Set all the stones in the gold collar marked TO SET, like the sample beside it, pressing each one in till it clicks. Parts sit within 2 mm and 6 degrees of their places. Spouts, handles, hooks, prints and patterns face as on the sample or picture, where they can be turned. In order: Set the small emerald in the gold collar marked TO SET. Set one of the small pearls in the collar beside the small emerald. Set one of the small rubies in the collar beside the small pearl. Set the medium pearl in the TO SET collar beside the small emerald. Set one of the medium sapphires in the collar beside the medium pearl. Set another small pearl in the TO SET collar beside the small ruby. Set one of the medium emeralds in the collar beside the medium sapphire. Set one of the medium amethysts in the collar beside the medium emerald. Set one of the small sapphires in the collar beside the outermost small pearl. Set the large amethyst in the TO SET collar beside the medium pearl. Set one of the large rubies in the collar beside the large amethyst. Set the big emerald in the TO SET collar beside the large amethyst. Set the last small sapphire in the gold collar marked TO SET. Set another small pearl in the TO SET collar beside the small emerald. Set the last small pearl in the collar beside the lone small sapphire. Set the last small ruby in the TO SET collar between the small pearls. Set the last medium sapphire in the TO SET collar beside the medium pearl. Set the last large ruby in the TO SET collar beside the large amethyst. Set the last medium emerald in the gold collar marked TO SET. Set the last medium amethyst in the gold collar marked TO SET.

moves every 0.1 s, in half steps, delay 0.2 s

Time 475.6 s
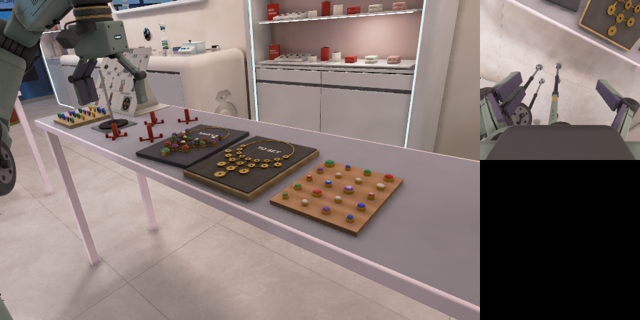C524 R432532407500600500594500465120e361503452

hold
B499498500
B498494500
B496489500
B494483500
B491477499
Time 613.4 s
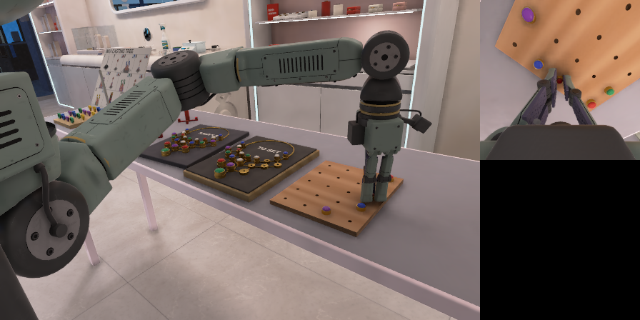C524 R553578381500600500505500600012e467524407

hold
hold
hold
hold
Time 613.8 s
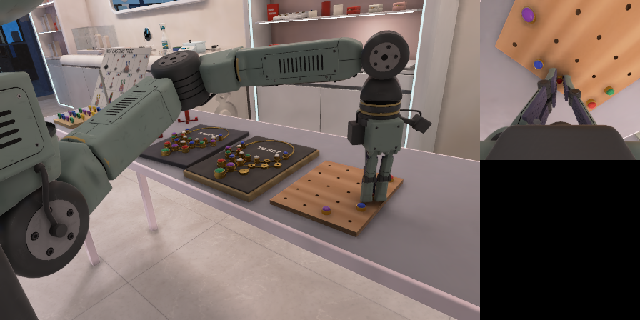C524 R553578381500600500505500600010e467524407

R500494500
R500486500
R496472503
R491458509
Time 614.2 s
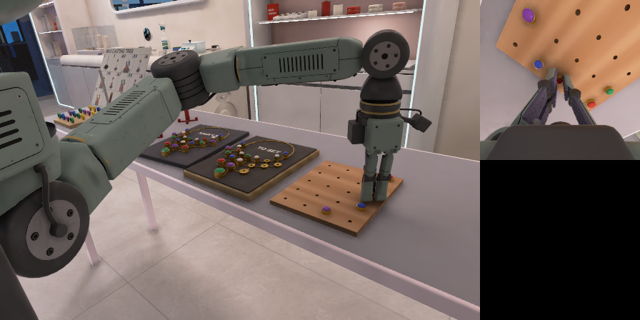C524 R553577381500600500505500600010e467524407

R476452526
R454456546
R438470560
R427484568
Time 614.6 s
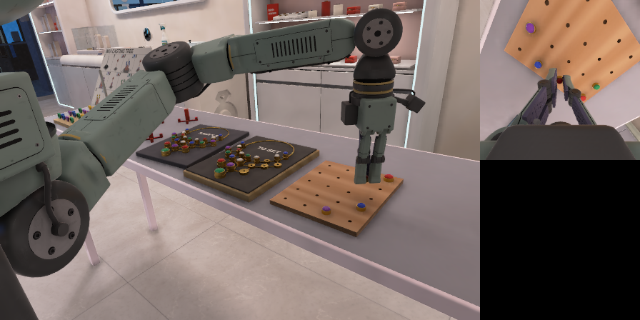C524 R549569385500600500505500600010e464520407

R424496571
R425500572
R424500574
R425500572
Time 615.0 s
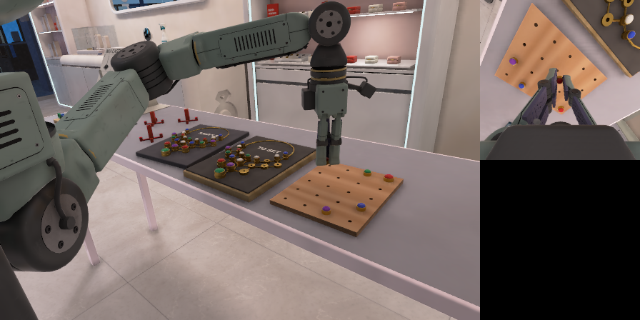C524 R534566400500600500505500600010e447519413

R426502570
R426502570
R434502563
R448506550
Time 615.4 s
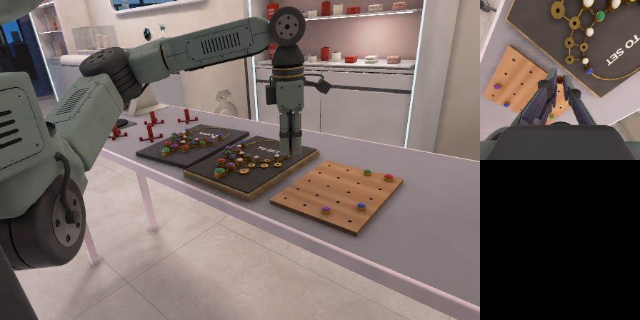C524 R518566416500600500505500600010e430521416

R465510534
R481516520
R494514508
R499506502
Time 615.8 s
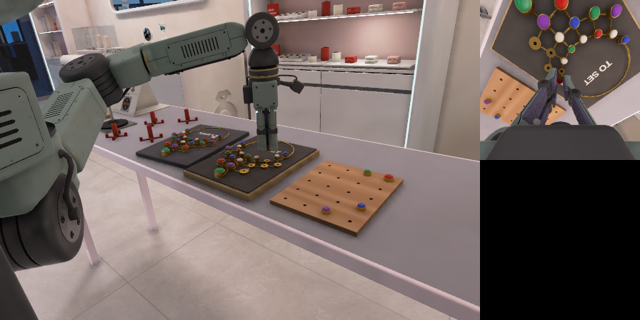C524 R508567426500600500505500600010e420523416

hold
hold
R500512500
R500524500
R500526500
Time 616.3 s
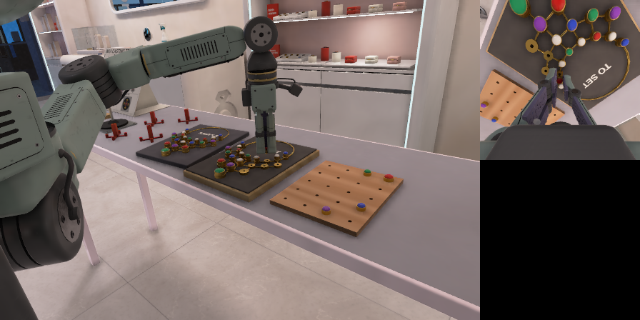C524 R507569426500600500505500600010e419523416

R500518500
R500516500
R500518500
R500520500
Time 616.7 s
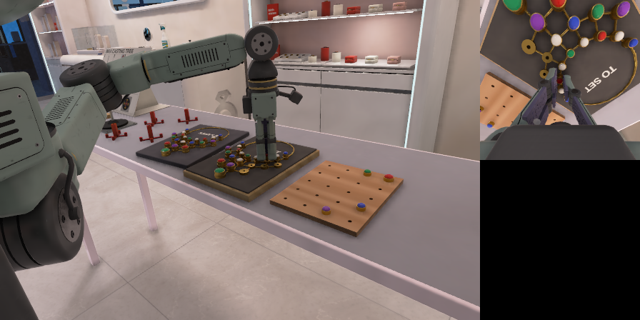C524 R507573426500600500505500600010e418525417

R500524500e500518504
R500526500
R500524500
R500512500
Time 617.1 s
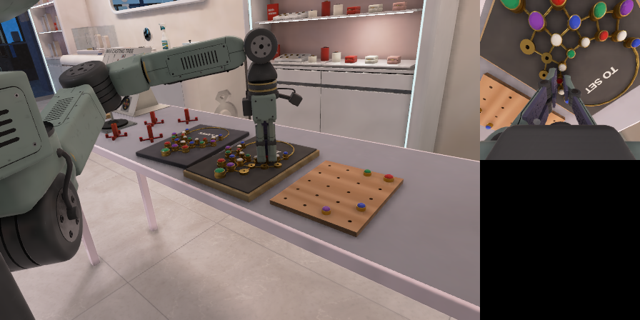C524 R507574426501600501504499600010e418527417

R500502500
R500498500
R500496500
hold
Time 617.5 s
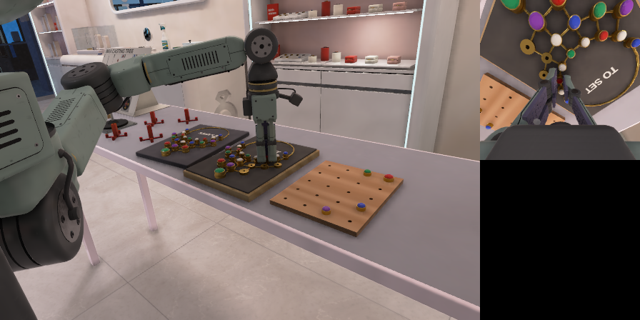C524 R507574426500600500505500600010e418527417

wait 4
R500496500500500500510
R500496500500500500507
hold
hold
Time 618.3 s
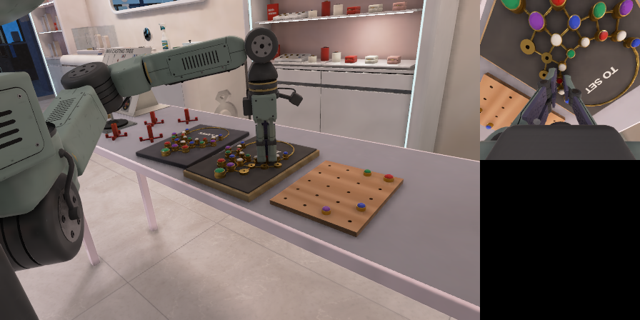C524 R507574426500600500505500600013e418527417

R500496500
R500484500
R508476488
R522472471500496500500
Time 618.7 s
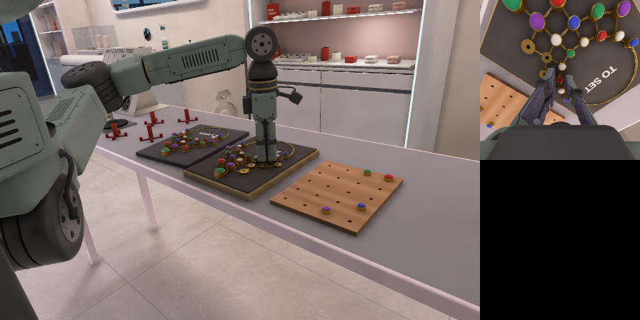C524 R507572426500600500505500600017e419526417

R536476451500494500507
R550486433500490500500
R556494421500488500500
R560498416500488500500
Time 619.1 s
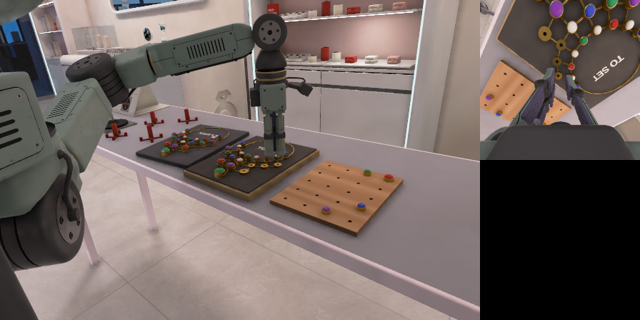C524 R513567418500600500501500600021e423523416

R560500416500488500500
R560500416500488500500
R559500418498488499500
R560500416498488499500
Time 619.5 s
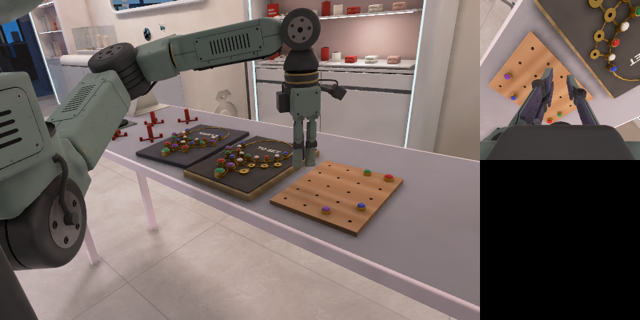C524 R525567400500600500492500600024e436519415

R559502418498488499500
R558504422500488500500
R550512433501488498500
R537522449501490498500
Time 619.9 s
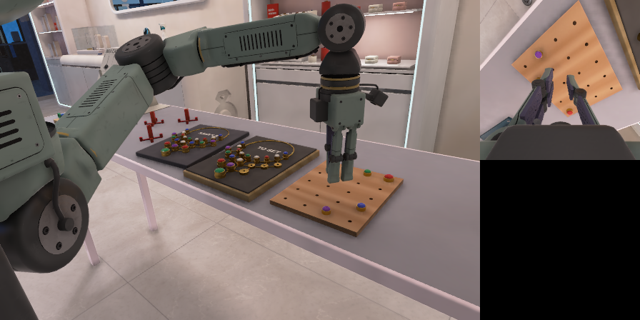C524 R540567381499600500482500598024e455516409

R520528470
R509526487498498499500
R504516497
R500508500
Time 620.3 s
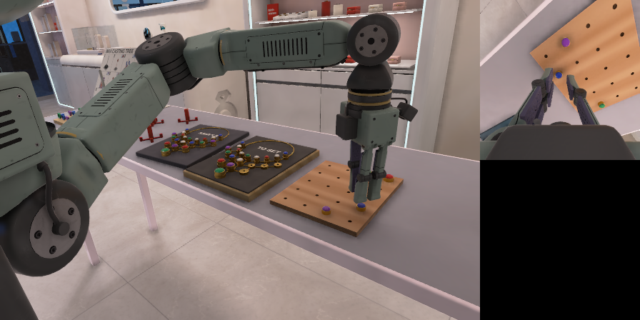C524 R545572373500600501477499597024e461516407

hold
hold
hold
R500512500
R500524500
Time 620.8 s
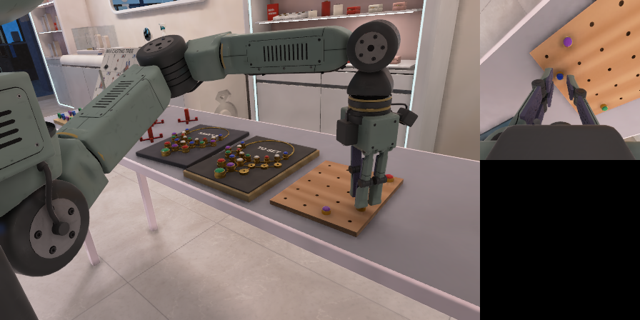C524 R545573373500600500477500597024e462517407

R500524500
R500516500
R500508500
hold
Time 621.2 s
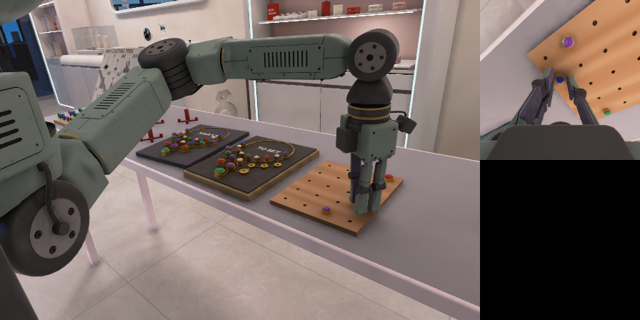C524 R545577373500600500477500597024e462519408

hold
R500500500500500500476
hold
hold
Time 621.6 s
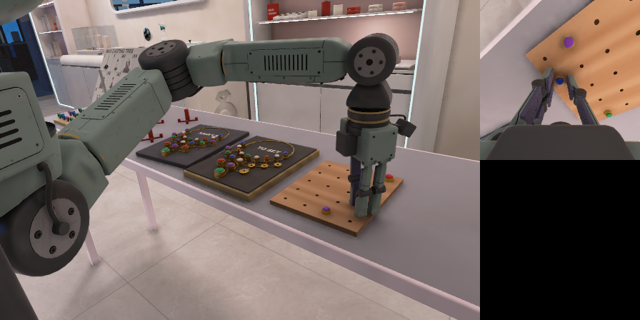C524 R545578373500600500477500597024e462519408

hold
hold
hold
hold
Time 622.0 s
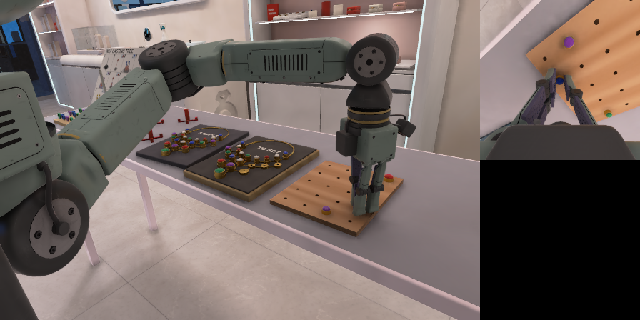C524 R545578373500600500477500597015e462519408

hold
R500498500
R500490500
R499480502
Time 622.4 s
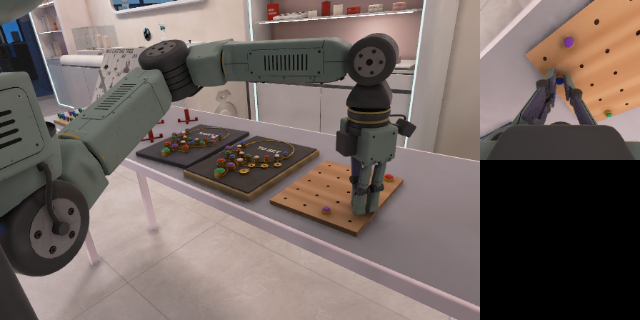C524 R545578373500600500477500597014e462519408

R494464508
R483452516
R461452536
R441462560
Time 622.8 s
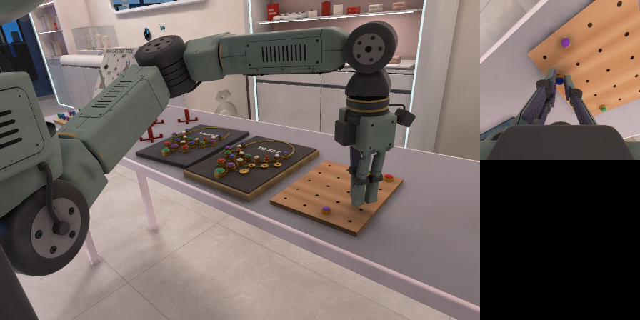C524 R544572374500600500477500597014e461517407

R427480573e418504526
R424492576
R422500579
R423500577
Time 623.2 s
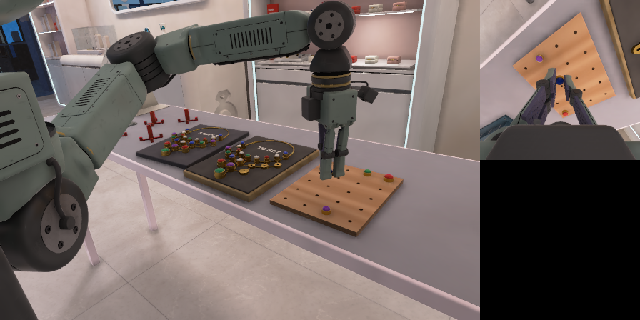C524 R531566387501600500477500597014e447515411

R420500578
R420500578
R423500577
R428502571
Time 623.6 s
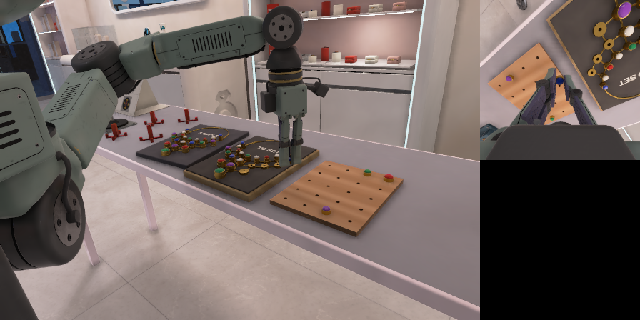C524 R514566404500600500477500597014e428517414

R441506560
R452508550
R472512528
R487516513
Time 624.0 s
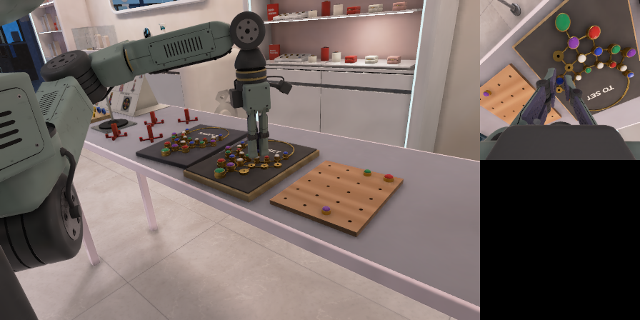C524 R499566419500600499477501597014e410521414

hold
hold
hold
R502514501
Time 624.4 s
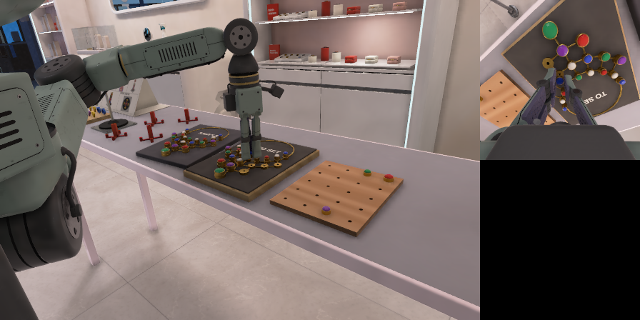C524 R497569421500600500477500597014e408522414

R502526501
R500524500
R500516500
R500516500
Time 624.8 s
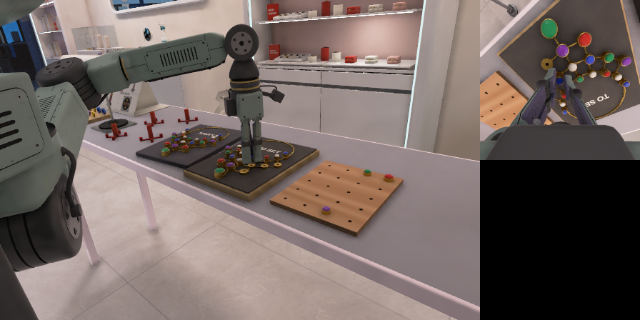C524 R498572421500600500477500597014e408524414

R500518500
R500520500
R500524500
hold
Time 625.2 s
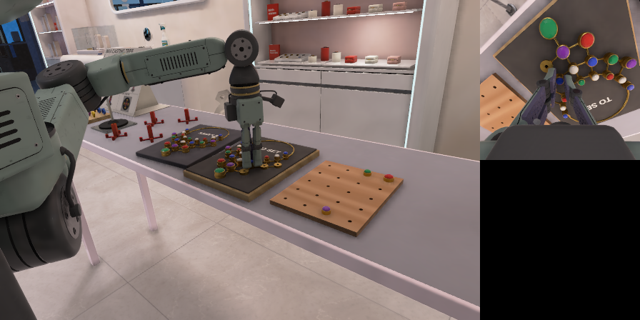C524 R497574421500600500477500597014e408525415

hold
R500512500
R502502501
R500496500
hold
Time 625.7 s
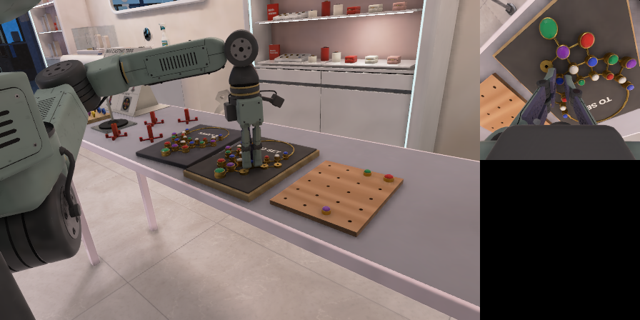C524 R497574421500600500477500597014e408525415

hold
hold
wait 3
R500496500500500500510
R500496500500500500506
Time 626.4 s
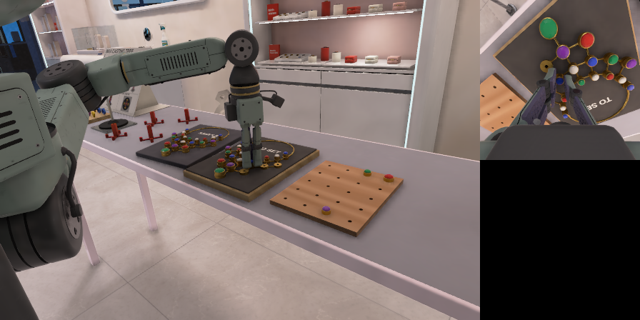C524 R497574421500600500477500597014e408525415

hold
hold
R500496500
R500484500
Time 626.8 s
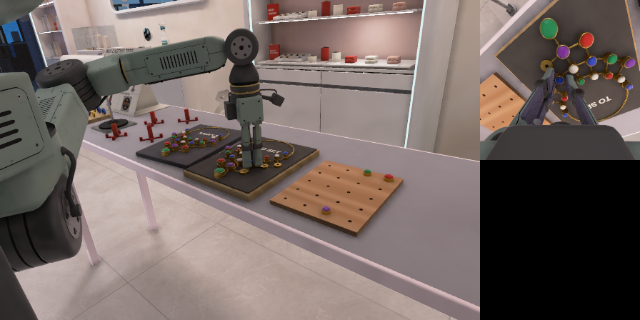C524 R497573421500600500477500597020e408524415

R513476497
R532474489
R556478482500500500508
R578484474
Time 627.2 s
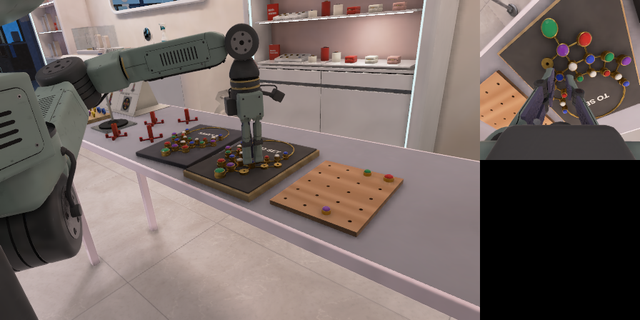C524 R498570421500600500477500597020e409523414

R591494470e593496507
R597498468
R594500469
R592500468
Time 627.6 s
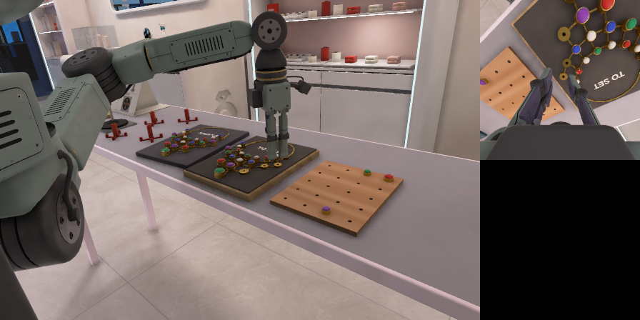C524 R517567415500600500477500597028e430520415

R594500469
R597500468
R596500470
R596500470
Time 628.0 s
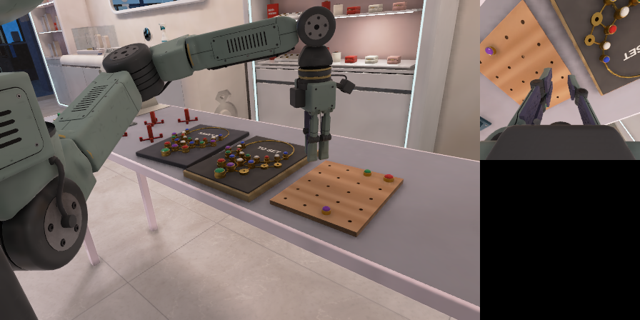C524 R534567409500600500477500597028e445520413

R593502471
R589506471
R578514474
R558524482
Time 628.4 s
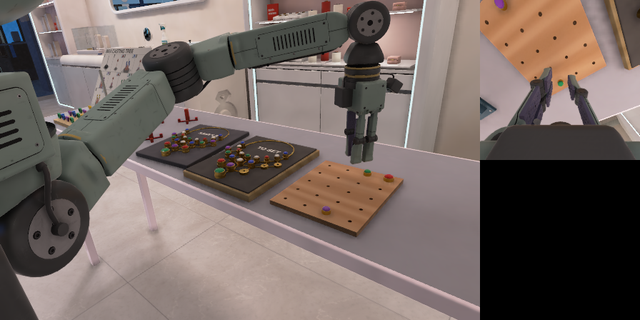C524 R555567402499600500477500597028e466520406

R537530489
R515526497
R503516499
R500506500
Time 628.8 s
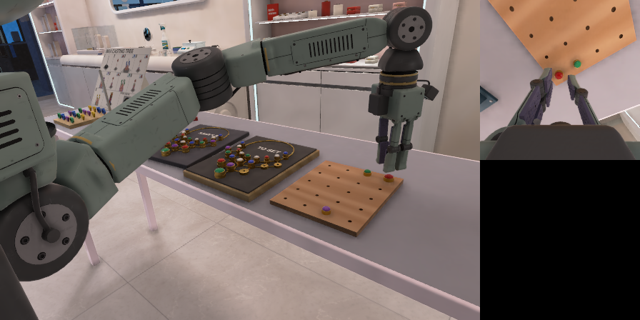C524 R568571398499600500477500597028e479523399

R500502500
hold
hold
R499512502
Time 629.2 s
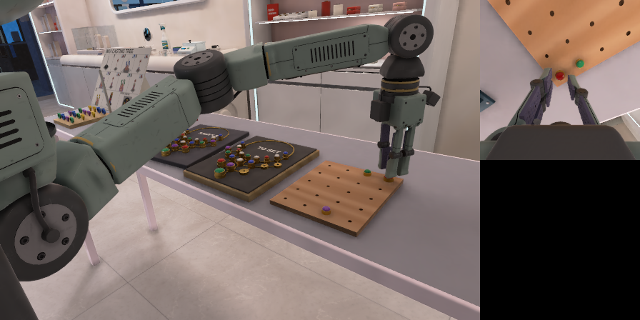C524 R568573397500600500477500597028e479524400

R499524502
R500526500
R500516500
R500508500
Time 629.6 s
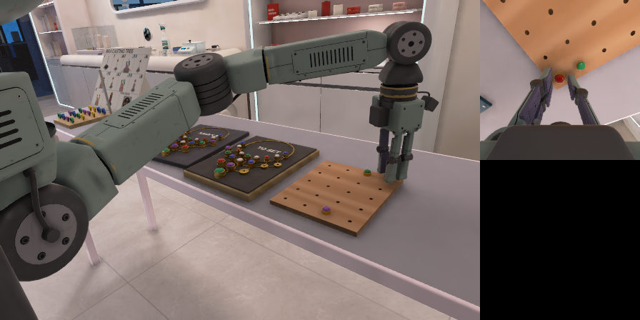C524 R568577398500600500477500597028e478526400

hold
hold
R500500500500500500472
hold
hold
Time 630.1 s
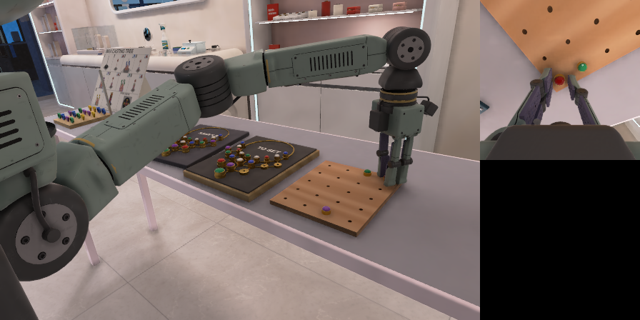C524 R568578398500600500477500597028e478527401

hold
hold
hold
hold
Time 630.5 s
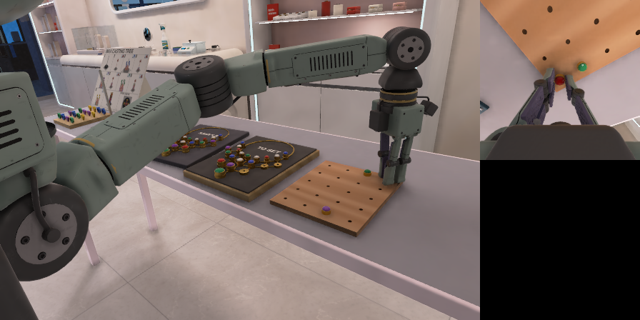C524 R568578398500600500477500597019e478527401

hold
R500494500
R500486500
R496472500
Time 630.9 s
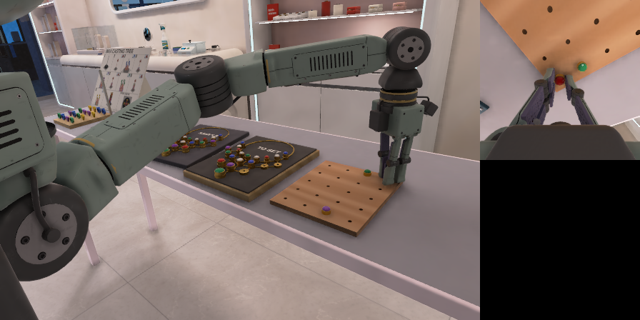C524 R568578398500600500477500597018e478527401

R487456503
R464450509
R435456514
R412470518
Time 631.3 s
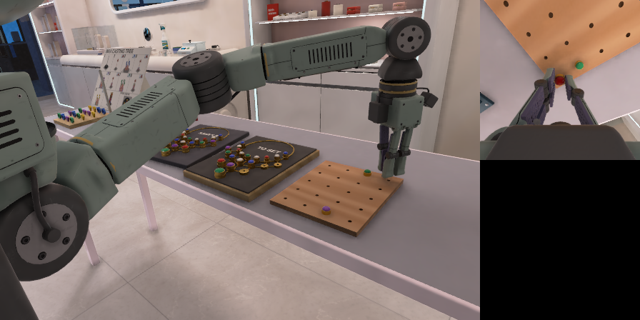C524 R567573398500600500477500597018e477524401

R401486522
R394496523
R392500524
R393500522
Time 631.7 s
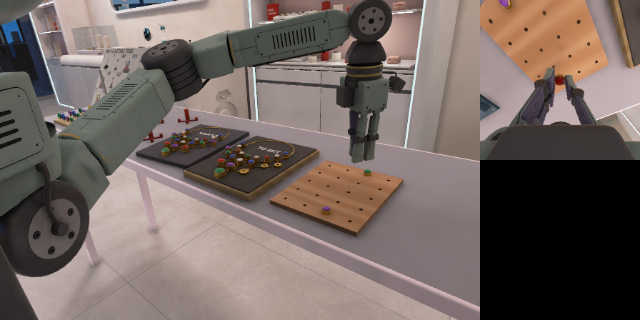C524 R550566402501600501477500597018e461519408

R395500521e401504519
R393500522e399508514
R392500524
R396500524
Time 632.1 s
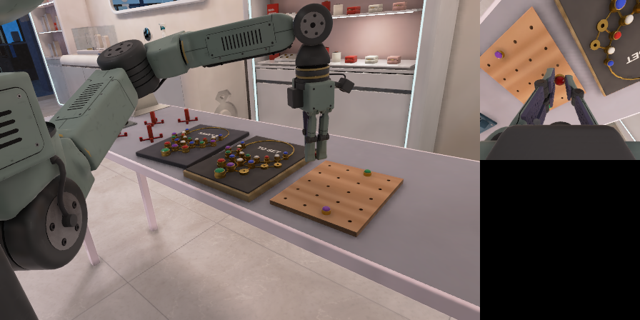C524 R527565406501600501477500597018e438518414

R397502522
R410504517
R429508516
R449512512
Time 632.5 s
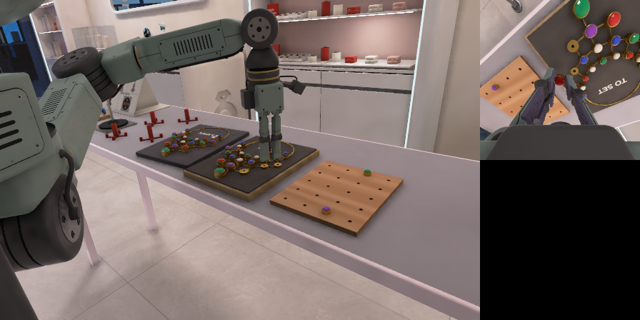C524 R505565412501600500477500597018e415520414

R472516506
R490512502
R497506501
hold
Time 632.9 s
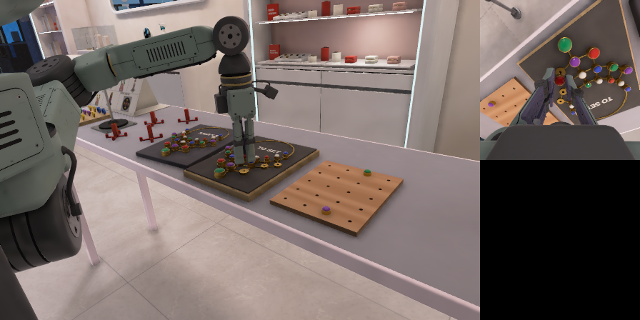C524 R493568414501600500477500597018e404522413

hold
hold
R502514501
R502526501
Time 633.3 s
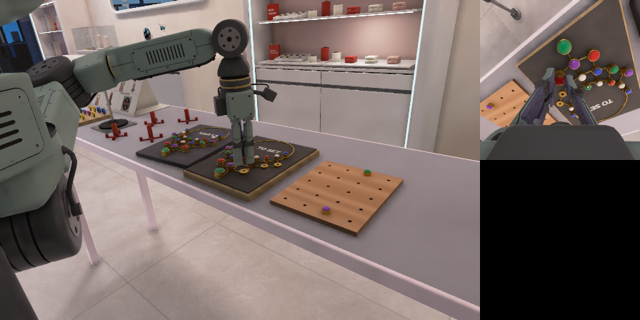C524 R493569414500600500477500597018e403523413

R502524501
R500516500
R501516498
R500518500
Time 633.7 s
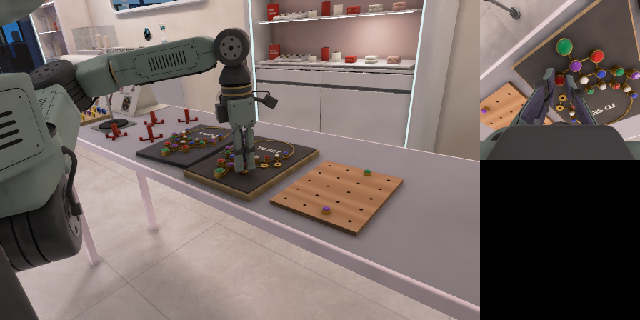C524 R493573414500600500477500597018e403524413

R500520500
R500524500
R500526500
R500524500
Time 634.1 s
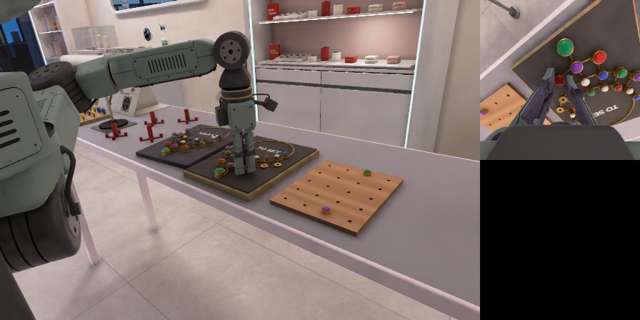C524 R493574414500600500477500597018e403525414

R500514500
R500502500
R500498500
R500496500
hold
